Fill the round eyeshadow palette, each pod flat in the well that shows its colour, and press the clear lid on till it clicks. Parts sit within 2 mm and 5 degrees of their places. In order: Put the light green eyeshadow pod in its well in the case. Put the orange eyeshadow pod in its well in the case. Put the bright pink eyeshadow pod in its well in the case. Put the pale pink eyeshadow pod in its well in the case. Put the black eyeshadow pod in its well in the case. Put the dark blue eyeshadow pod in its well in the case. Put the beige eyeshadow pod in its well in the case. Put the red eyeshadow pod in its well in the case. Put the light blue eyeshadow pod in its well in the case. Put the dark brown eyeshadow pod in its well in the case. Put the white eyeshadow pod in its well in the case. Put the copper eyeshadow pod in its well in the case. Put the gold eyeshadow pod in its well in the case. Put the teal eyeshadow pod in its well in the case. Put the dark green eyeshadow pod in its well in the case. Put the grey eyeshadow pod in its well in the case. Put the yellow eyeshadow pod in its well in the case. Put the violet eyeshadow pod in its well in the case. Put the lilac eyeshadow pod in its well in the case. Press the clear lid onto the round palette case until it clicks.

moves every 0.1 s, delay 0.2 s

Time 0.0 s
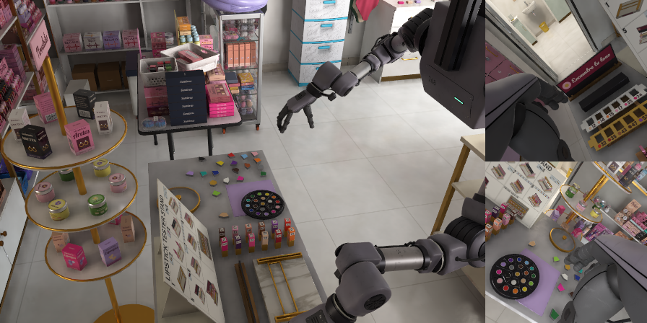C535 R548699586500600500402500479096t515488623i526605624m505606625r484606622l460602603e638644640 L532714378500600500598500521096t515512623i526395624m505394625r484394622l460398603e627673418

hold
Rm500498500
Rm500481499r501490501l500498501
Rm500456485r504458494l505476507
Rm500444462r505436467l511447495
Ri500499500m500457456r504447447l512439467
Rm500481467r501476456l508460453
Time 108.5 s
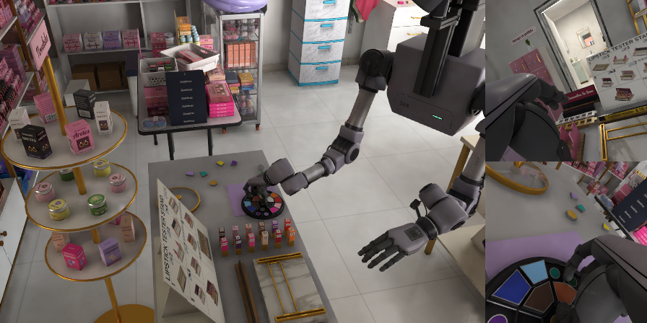C535 R511770567500600500429500570018t515523608i523568610m505544567r488541560l473539554e598729593 L590719448445584496573549548096t515512623i526395624m505394625r484394622l460398603e678731516

R465489527500479500500m500500505l500500503
R456495534500474500500i500501500l500500502
R453497536500472500500
R451499537500470500500r500500501
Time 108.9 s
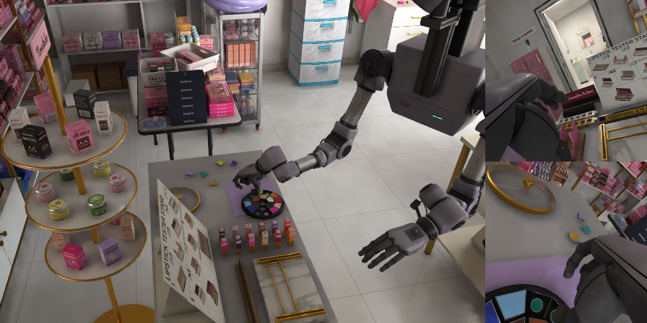C535 R498765577500600500413500549021t515521608i523572610m505543573r489540565l473538559e589728607 L590719449445584496573549548096t515512623i526395624m505394625r484394622l460398603e678731515

R451500537500471500500
R454502535499472500500
R459504531499475501500
R470508523499482501500
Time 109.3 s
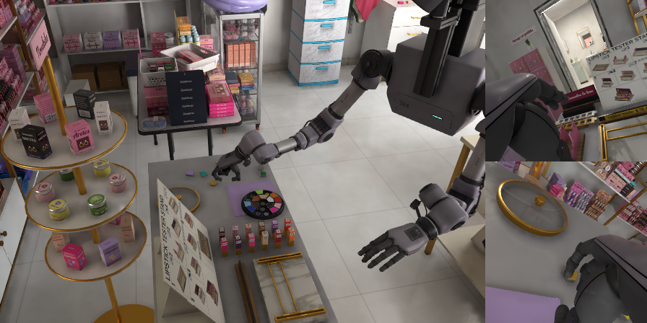C535 R477765592501600501400501508022t515521608i523572610m505543574r489540566l473537560e575721626 L590719449445584496573550548096t515512623i526395624m505394625r484394622l460398603e678731515

R483510513499490501500
R493509505499496501500
R498505502500498501500
hold
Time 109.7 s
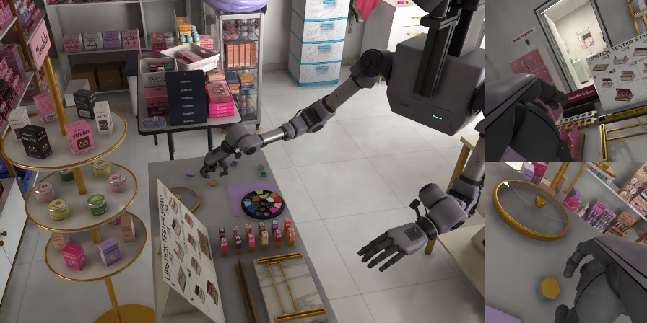C535 R469768599500600500401500489022t515521608i523572610m505543574r489540566l473537560e569716630 L590719448445584496573550548096t515512623i526395624m505394625r484394622l460398603e678731516

R500501500500500500500
hold
hold
R497505494
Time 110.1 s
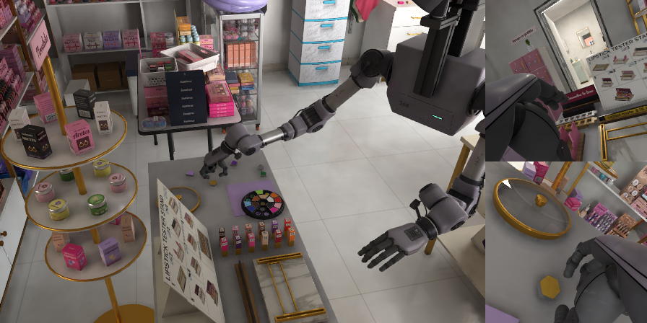C535 R468769599500600500401500489022t515521608i523572610m505543574r489540566l473537560e569716630 L590719448445584496573549548096t515512623i526395624m505394625r484394622l460398603e678731516

R495511488
R496513489
R498512495t501502500i500498499
R499508501t501505500i500495499
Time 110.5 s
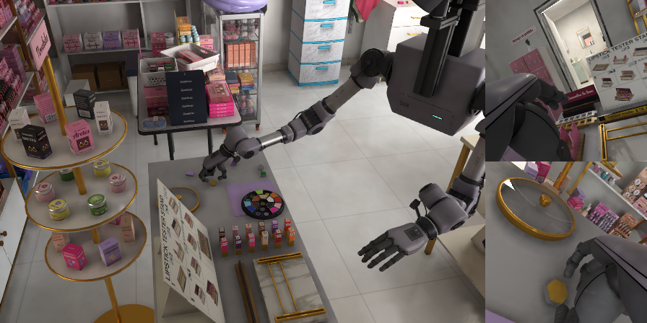C535 R467772595500600500401500489022t515521608i523572610m505543574r489540566l473537560e568716624 L590719448445584496573550548096t515512623i526395624m505394625r484394622l460398603e678731516

R500503501
R500501500i500495500
Ri500496500
Rt500498500i500499500r500500499
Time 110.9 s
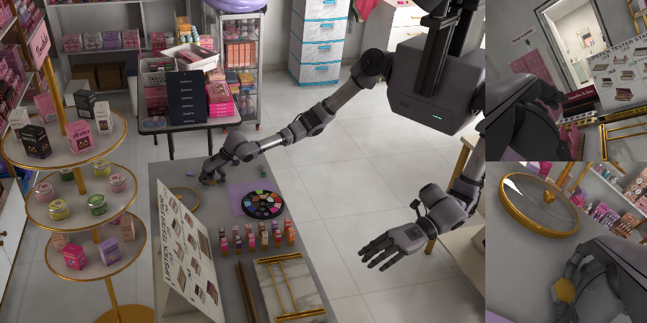C535 R467775595500600500401500489015t516525608i523567609m505543574r489540566l473537560e568716623 L590719448445584496573550548096t515512623i526395624m505394625r484394622l460398603e678731516

Rt500501499i500497498m500500498r500500497l500500498
R501499500t500504499i500496498m500500497
R501489499500499500500m500500497r500500497l500500497
R503479497500497500500t501506499i500495499m500500497r500500497
R514476490501490500500m500500497l500500498
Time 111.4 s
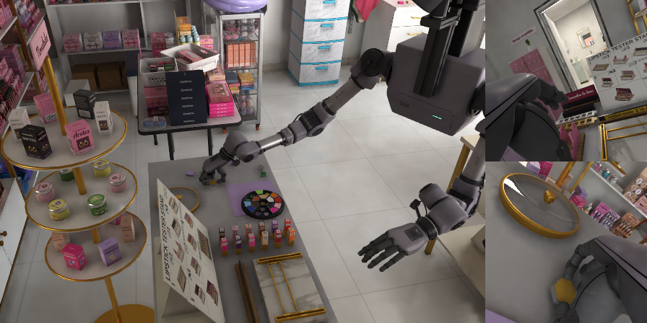C535 R467773595500600500401500488015t515525608i523566609m505543571r489540563l473538558e568716624 L590719448446584496573549548096t515512623i526395624m505394625r484394622l460398603e678731516

R527480482502481499500i500495499m500500497r500500497l500500498
R539489474503474498500i500494498m500500497r500500497l500500498
R544496469503469498500t500506498m500500497l500500498
R546499467503467498500m500500497r500501497l500501498
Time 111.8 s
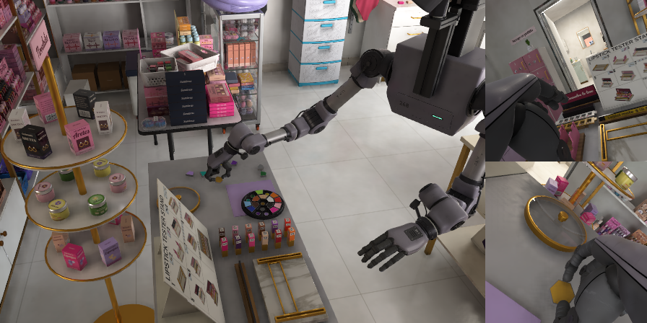C535 R477765588500600503407501464013t515526609i523565609m505543568r489540560l473538555e573718631 L590719449445584496573549548096t515512623i526395624m505394625r484394622l460398603e678731515

R547500466503467497500
R548501466504467496500t501506498m500501498l500501498
R548501466503467496500t502506498i500494498m500501498r500501499l500501498
R546502467503468495500
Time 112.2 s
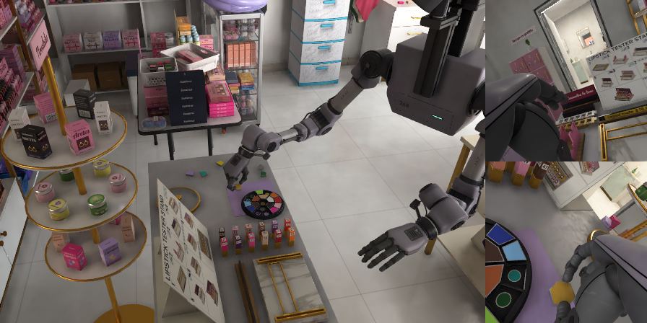C535 R497764575500600509434507425013t514526609i523565609m505544564r488541557l473538553e580722632 L590719448446584496573549548096t515512623i526395624m505394625r484394622l460398603e678731516

R540503471503472495500
R530505478502479496500r500501499l500501499
R518507487501487498500
R509506494500493498500
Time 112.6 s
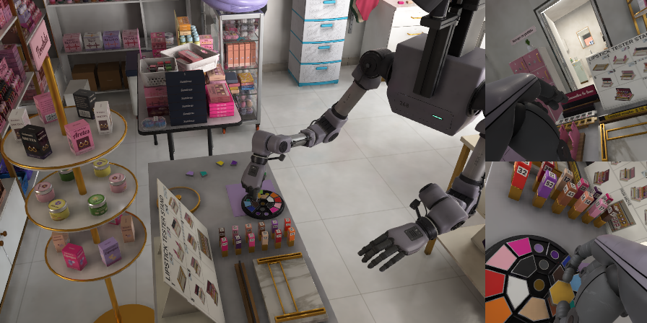C535 R515766562500599514471513405014t515526609i522565610m505545563r488542556l472540551e585726624 L590719448446584496573549548096t515512623i526395624m505394625r484394622l460398603e678731516

R503503497
hold
hold
L500500500
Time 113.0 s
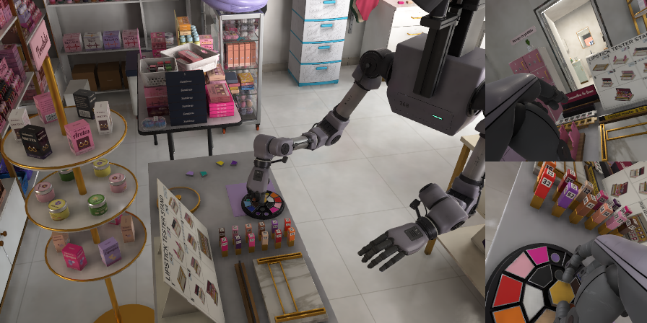C535 R517767561501599514475514404014t515526609i522565610m505545563r488543555l472540551e586727622 L590719448445584496573550548096t515512623i526395624m505394625r484394622l460398603e678731516

hold
R500501500500500499500
R499504499501501493500
R497507498501502488500
R496507497500502490500
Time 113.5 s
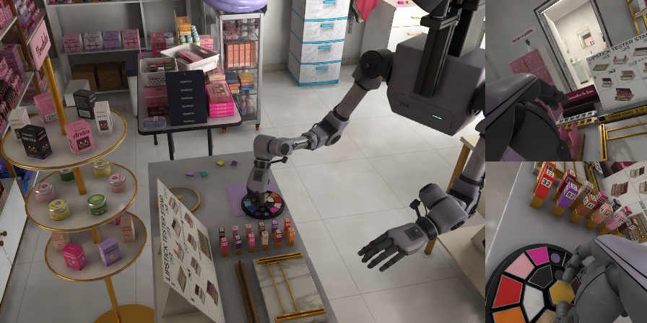C535 R517768561506599514475515404014t515526609i522565610m505545563r488543555l472540551e585726621 L590719449446584496573549548096t515512623i526395624m505394625r484394622l460398603e678731516

R498507498500502493500t501505499i500495498
R500505500t499498501i500503501m500499503r500499503l500499503
R500503500t499494501i501508502m500500506r500499505l500499504
Rt499492501i501510502m500500506r500499505l500499504
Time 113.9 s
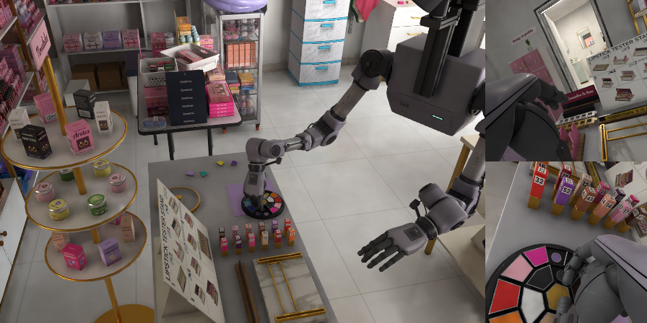C535 R516771560517597514474519405006t516531607i522560608m505544563r488543555l472540551e581725618 L590719448445584496573549548096t515512623i526395624m505394625r484394622l460398603e678731516

Rm500500506r500499506l500499504
Rm500499505r500499505l500499504
Rm500499504r500499504l500499504
Rm500500503r500499503
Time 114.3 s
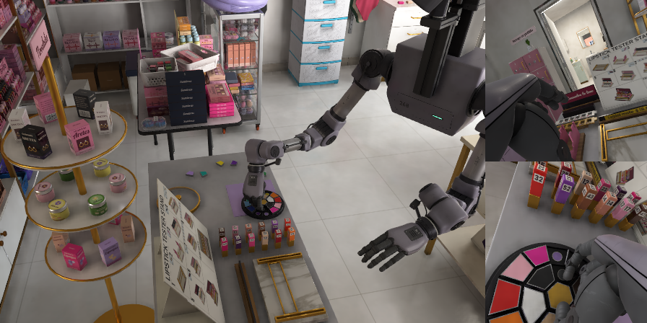C535 R516771560517598514474518405019t515523609i523570610m505544571r489541563l473538557e581725618 L590719448445584496573549548096t515512623i526395624m505394625r484394622l460398603e678731516

hold
R499499501t500501500r500500501l500500501
R497490504500501500500
R492481508500504501500
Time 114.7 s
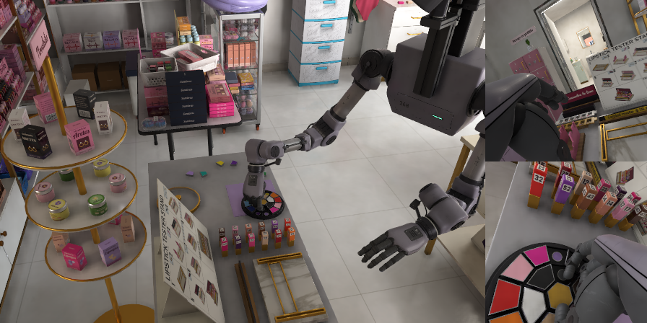C535 R516771561517598514474518405019t515523609i523570610m505544574r489540566l473538559e581725619 L590719448445584496573549548096t515512623i526395624m505394625r484394622l460398603e678731516

R479483520501510503500
R467490531501516505500
R459496539500521506500
R457499541499522506500
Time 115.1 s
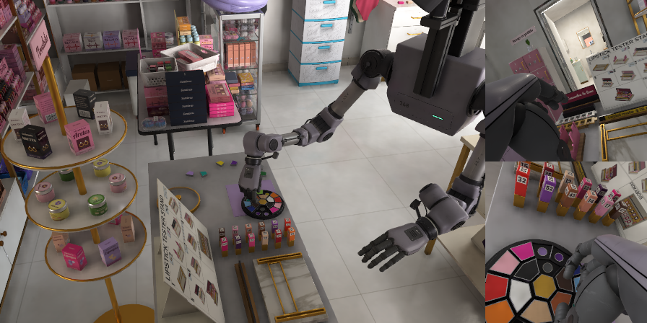C535 R508765568515598513460518410018t515523609i523570610m505544574r489540566l473538560e577721626 L590719448445584496573550548096t515512623i526395624m505394625r484394622l460398603e678731515

R455500543499523506500
R456500542499522506500
R455500543499523506500
R455500542499523506500
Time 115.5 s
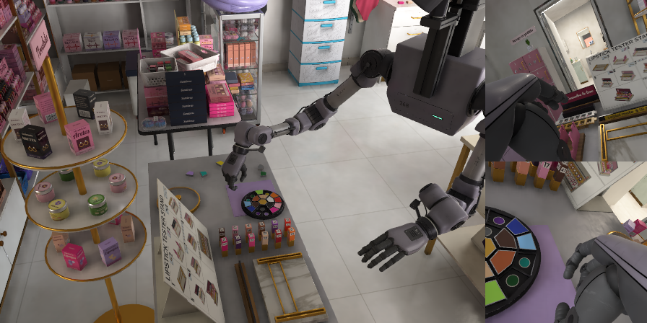C535 R489764586510599508432513428018t515524609i523570610m505544574r489540566l473538560e571715637 L590719448445584496573550548096t515512623i526395624m505394625r484394622l460398603e678731515

R456500541499523506500
R456500542499523506500
R459502539498521505500
R462505537498520505500
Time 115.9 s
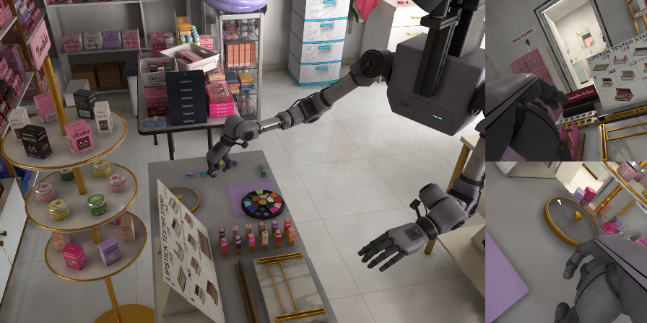C535 R470764603505600503411506454018t515524609i523570610m505544574r489540566l473538560e565710639 L590719448445584496573550548096t515512623i526395624m505394625r484394622l460398603e678731516

R473509526499514504500
R485511514500508502500
R494509505500504501500
R497505501
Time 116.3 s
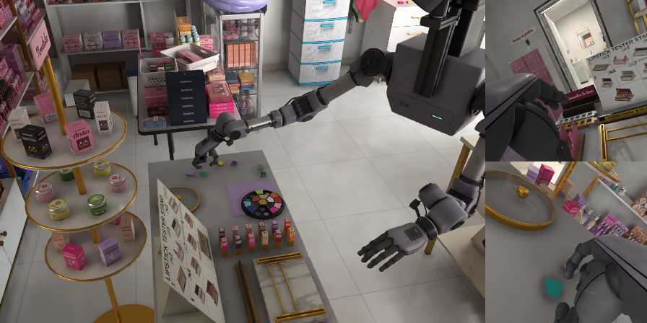C535 R457767615501600500404501474018t515524609i523570610m505544574r489540566l473538560e560706634 L590719448445584496573550548096t515512623i526395624m505394625r484394622l460398603e678731516

hold
hold
hold
hold
R498508493
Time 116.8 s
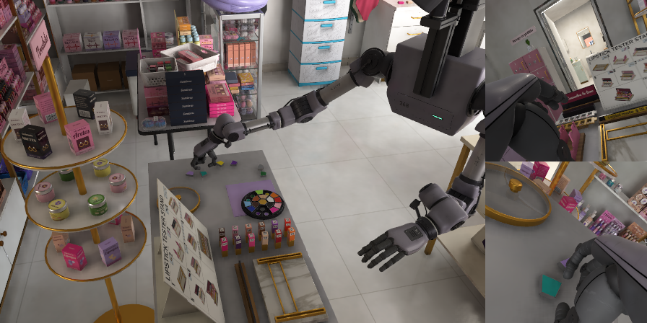C535 R457769615500600500403500475018t515524609i523570610m505544574r489540566l473538560e559706632 L590719448445584496573549548096t515512623i526395624m505394625r484394622l460398603e678731516

R496515487501500501500
R499514490
R503510497t501501500i500498500
R503506503500500500500t500504500i499495500
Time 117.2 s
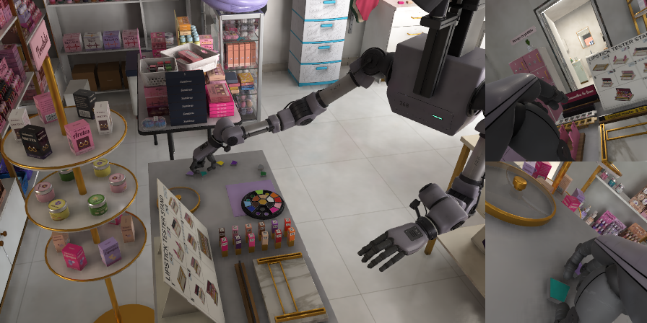C535 R456773611500600500403500475018t515524609i523570610m505544574r489540566l473538560e558707626 L590719448445584496573550548096t515512623i526395624m505394625r484394622l460398603e678731516

hold
R500501499i500495500
Rt500502500i499495500
Rt500498500i500499500
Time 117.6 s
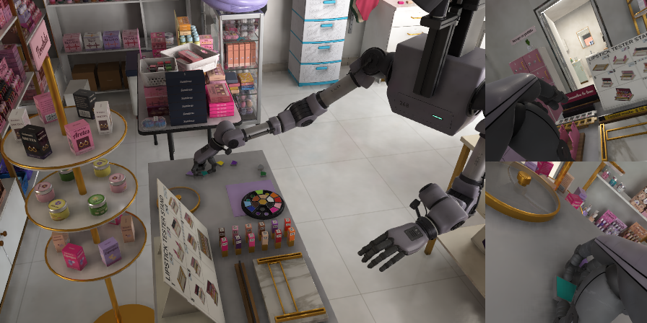C535 R456775612499600500403500475012t515527609i522565610m505544574r489540566l473538560e558707627 L590719448445584496573550548096t515512623i526395624m505394625r484394622l460398603e678731516

Rt501500499i500498499m500500499r500500499l500500499
R501499500t501503498i500497498m500500497r500500497l500500497
R501489500t501505498i500496498
R503478497500502500500t501507498i500494498m500500497r500500497
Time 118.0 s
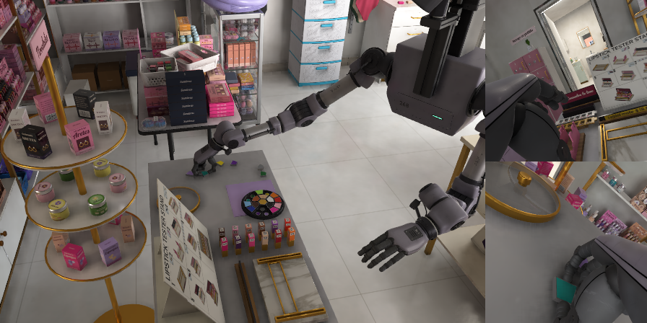C535 R457775612500600500403500475012t515526608i522563609m505544573r489540565l473538559e559707627 L590719448445584496573549548096t515512623i526395624m505394625r484394622l460398603e678731516

R513475487499507499500m500500497r500500497l500500498
R526480476499512497500m500500497l500500498
R536489465499517496500m500500497r500500497l500500498
R541496460499519496500m500500497r500501497l500500498
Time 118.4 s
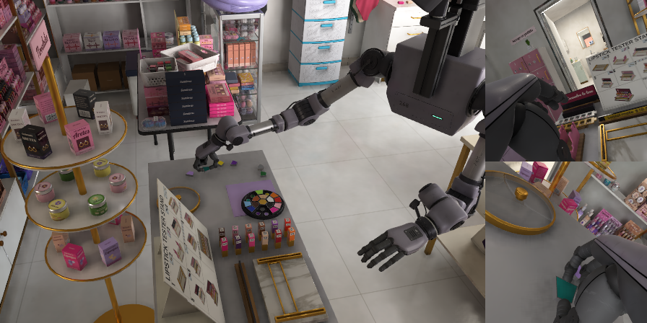C535 R462765607501600500401501484011t515528608i522563609m505544569r489540561l473538556e564711633 L590719449445584496573549548096t515512623i526395624m505394625r484394622l460398603e678731516

R543500457500520496500t500505499m500500497l500501498
R543501458500521495500m500500497r500501497l500501498
R543501457500521495500
R543500456500521495500m500501498r500501498l500501498
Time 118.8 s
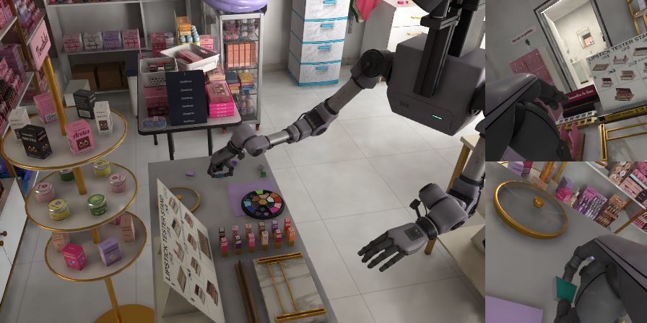C535 R481764590506600498401506514010t515528608i522563610m505544566r488541558l473539553e575721624 L590719448446584496573549548096t515512623i526395624m505394625r484394622l460398603e678731516

R541502458501520495500
R538503461501518495500
R528506471501513496500
R517508482501508497500
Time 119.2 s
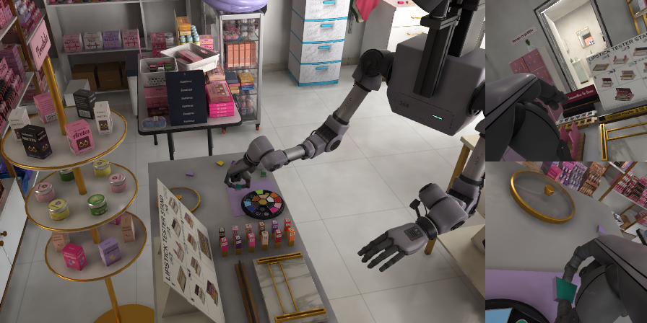C535 R498765572511599496410512542011t514528608i522563610m505545564r488542556l472539551e586727605 L590719448446584496573549548096t515512623i526395624m505394625r484394622l460398603e678731516

R508506491
R503503496500502499500
hold
hold
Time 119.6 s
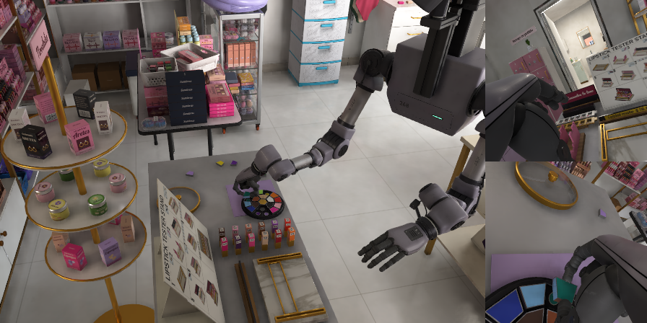C535 R503767568513599495414514549011t514528608i522563610m505545564r488542556l472539551e588727599 L590719448445584496573549548096t515512623i526395624m505394625r484394622l460398603e678731516

hold
R501506501501501499500
R501512501501502499500t501504499m500500499r500501500l500501500
R501510501t501501500i500498500
R501504500t500499500i500501500m500500501r500499500l500499500
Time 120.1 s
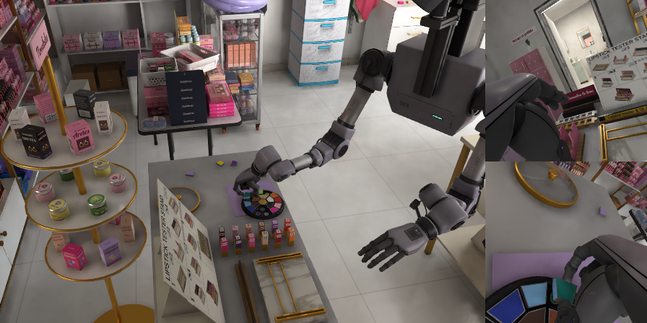C535 R504770568514599496415514551011t514528608i522563610m505545563r488542556l472540551e588727598 L590719448445584496573549548096t515512623i526395624m505394625r484394622l460398603e678731516

Rm500500501r500499500l500499500
Rt500499500
Rt500499500i500501500
Rt500497500i500503500
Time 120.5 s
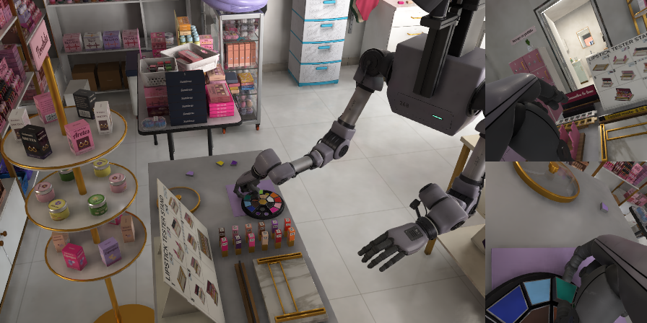C535 R504771568514599496415514551013t514526608i522564610m505545564r488542556l472539551e589727598 L590719448445584496573549548096t515512623i526395624m505394625r484394622l460398603e678731516

hold
Rt500499500i500503500m500499502r500500502l500500502
Rt501501500m500499505r500499505l500499505
R500498501t501500500i500502500m500499507r500498506l500498505
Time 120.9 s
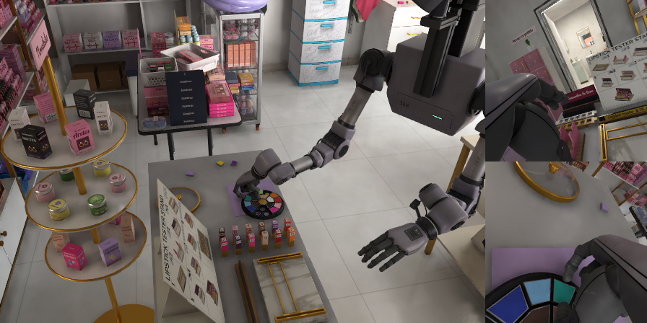C535 R504771568514599496415514551017t514524608i523567610m505545564r488542556l472539551e589727598 L590719448445584496573549548096t515512623i526395624m505394625r484394622l460398603e678731516

R501490504t501499500i500502500m500500506r500498506l500499505
R504483509500498501500m500500505r500499505l500499504
R510485523500495502500
R516491538500493503500m500500502
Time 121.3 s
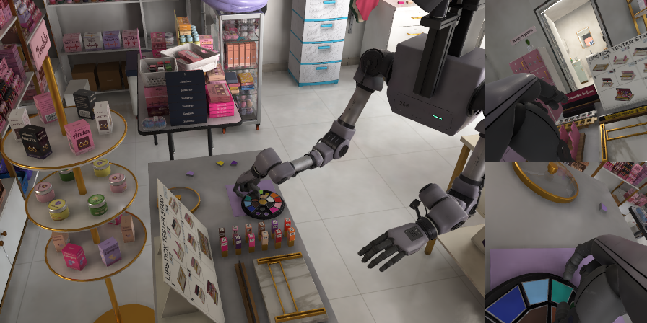C535 R504768569514599496415514551018t515524608i523569610m505544571r489540563l473538557e589727601 L590719448445584496573549548096t515512623i526395624m505394625r484394622l460398603e678731516

R520497548501491504500r500500501
R522499552501490505500m500500501
R523500553501490505500
R522501552500490504500
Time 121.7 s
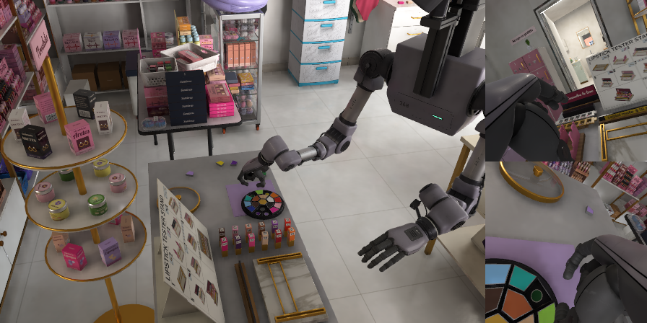C535 R511764585508600498409509541019t515523608i523570610m505544574r489540565l473537559e598731625 L590719448445584496573549548096t515512623i526395624m505394625r484394622l460398603e678731515

R521503549500490504500
R519505544501491503500
R514508530501494502500
R507510515500497501500
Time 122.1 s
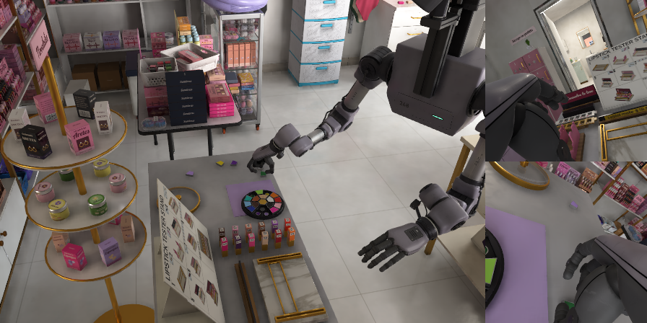C535 R521766610501600500403501525019t515523609i523570610m505543574r489540566l473537559e605719659 L590719449445584496573549548096t515512623i526395624m505394625r484394622l460398603e678731515

R503508506
R501504503500499500500
hold
hold
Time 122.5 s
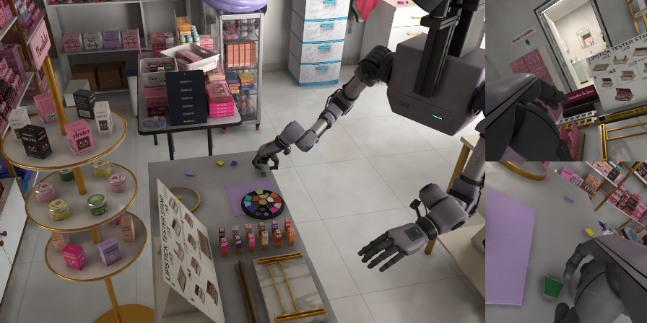C535 R523768614500600500403500523019t515523609i523570610m505543574r489540566l473537559e606715666 L590719448445584496573549548096t515512623i526395624m505394625r484394622l460398603e678731515

hold
R495506495
R491511492
R493513492
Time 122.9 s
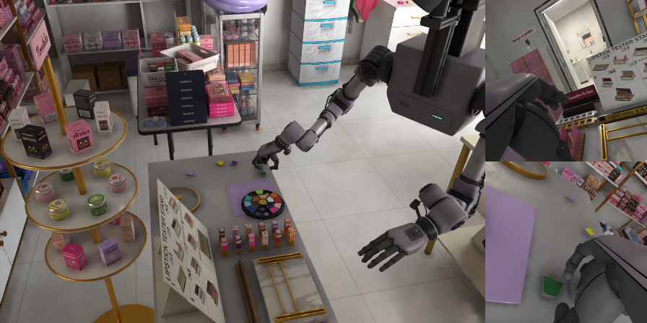C535 R522770614500600500402500522019t515523609i523570610m505543574r489540566l473537559e606716664 L590719449445584496573549548096t515512623i526395624m505394625r484394622l460398603e678731516

R497511496500500501500t500502500i500498500
R500508500t500505500i499495500
Ri499495500
R499501500i500494500
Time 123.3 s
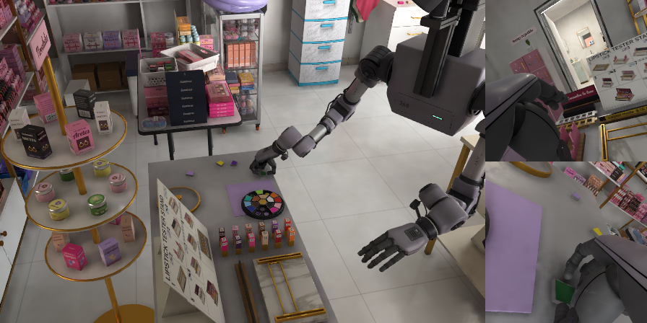C535 R520774611500600500402500522017t515524608i523569610m505543574r489540566l473537559e607720659 L590719448445584496573549548096t515512623i526395624m505394625r484394622l460398603e678731516

Ri499494500
Rt500498499i500498499
Rt501501499i500497498m500500498r500501499l500501499
R501498500t501504498i500496497m500500497r500500497l500500497
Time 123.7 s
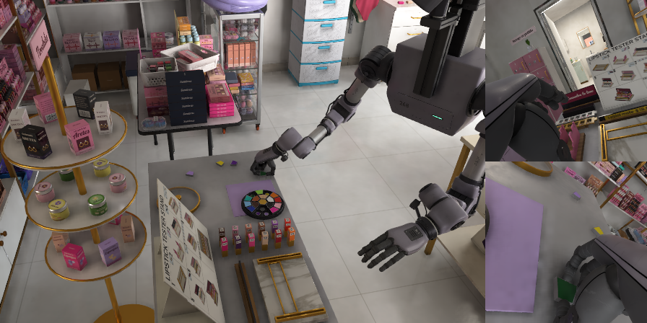C535 R520775611500600500402500522012t515527609i522563611m505543574r489540566l473537559e607720659 L590719448445584496573550548096t515512623i526395624m505394625r484394622l460398603e678731516

R500488499500501500500m500500497
R498478495499504500500t500507498i499494498m500500497r500500497l500500498
R492477481498512498500m500500497r500500497l500500498
R487481465498522497500m500500497l500500498
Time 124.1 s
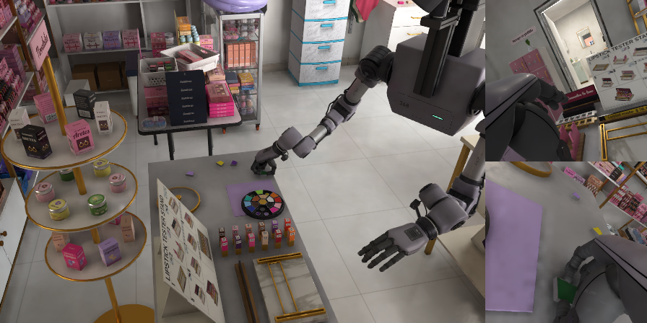C535 R520771611500600500403500523011t516527608i522562609m505544571r489540563l473537557e606720659 L590719448446584496573549548096t515512623i526395624m505394625r484394622l460398603e678731516

R483489450497530495500m500500497r500500497l500500498
R482496442497535494500t502506498m500500497r500501497l500501498
R482500443498535494500
R483502446498532494500m500500497r500501498l500501498
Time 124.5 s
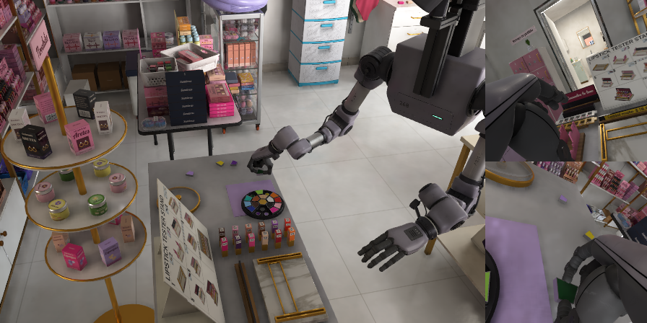C535 R515765595504600495417506555010t514527608i522562610m505544568r489540560l473537554e598731625 L590719448446584496573550548096t515512623i526395624m505394625r484394622l460398603e678731516

R488505460499524495500
R493506476500515497500
R497506490500507498500m500501498r500501499l500501499
hold
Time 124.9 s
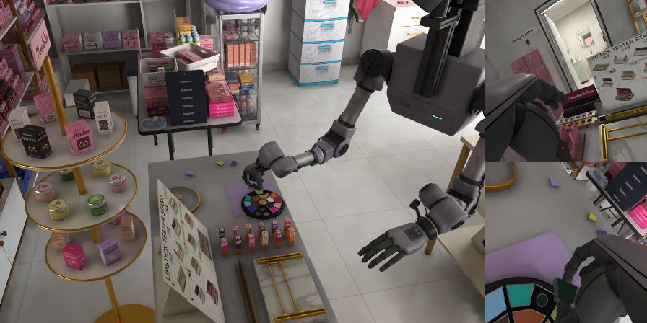C535 R509766575509599490447513584011t515527608i522562610m505544564r488541557l473539552e588727599 L590719448445584496573550548096t515512623i526395624m505394625r484394622l460398603e678731516

R500501499
hold
hold
hold
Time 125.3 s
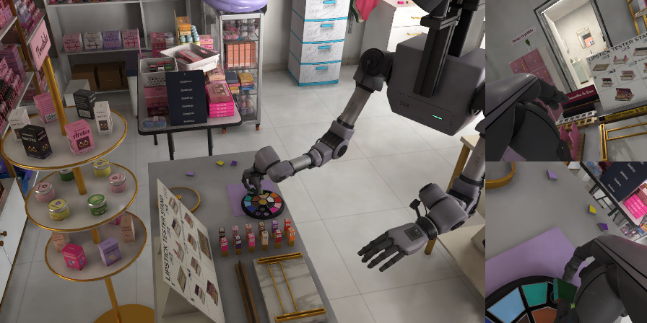C535 R508767574509599489450514585011t515527608i522562610m505545563r488542556l472540552e587726597 L590719448445584496573549548096t515512623i526395624m505394625r484394622l460398603e678731516

R499506501500501499500
R499511501500502498500t501504499i500495498r500501499l500501499
R499509501500502498500t500501500i500498500r500501500l500501500
R500504500t500499500i500501500r500499500l500499500
Rr500499501l500499501
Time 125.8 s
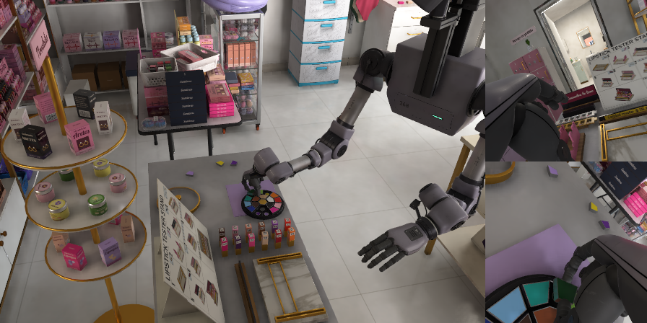C535 R508770574511599489452515586011t515527608i522562610m505545563r488543556l472540551e586726597 L590719448445584496573549548096t515512623i526395624m505394625r484394622l460398603e678731516

Rt500499499i500501499
Rt500499500
Rt500497500i500503500
Rt500497500
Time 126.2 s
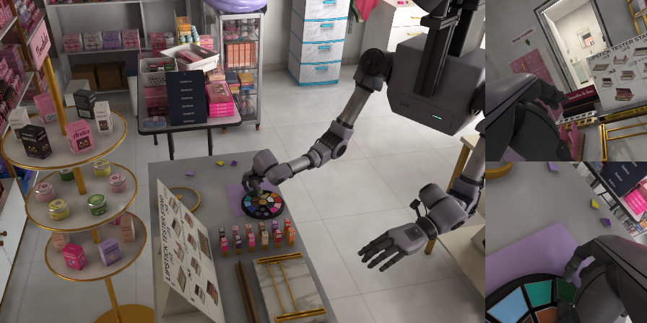C535 R508771574511599489452515587013t515526608i522564610m505545563r488542557l472539552e586726597 L590719448445584496573549548096t515512623i526395624m505394625r484394622l460398603e678731516

Rm500500501r500500501
Rt500501500i500502500m500499505r500499504l500499503
R500498501t500500501i500503500m500499506r500499505l500499505
R501490504500498500500m500500506r500498506l500498505
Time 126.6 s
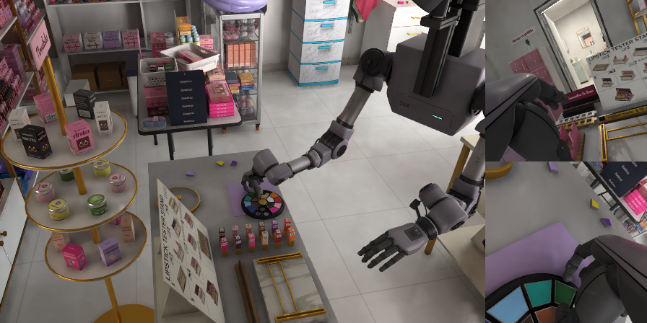C535 R508771574511599489452515587018t515523608i523567610m505545563r488542557l472539552e586726597 L590719448445584496573549548096t515512623i526395624m505394625r484394622l460398603e678731516

R503483511501496501500m500500506r500499505l500499504
R507484527501491503500m500500505l500500503
R511492543501487504500t501500500m500500504r500500502l500500502
R514497554502483504500m500500502
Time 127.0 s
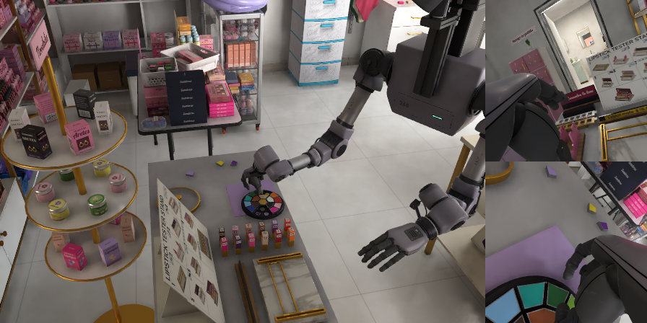C535 R509766577511599490448514584018t515523609i523569610m505544571r489540564l473537558e589728604 L590719448445584496573550548096t515512623i526395624m505394625r484394622l460398603e678731515

R515500556502482505500r500500501
R515500558502481505500
R515500558503481504500
R514502555503482504500
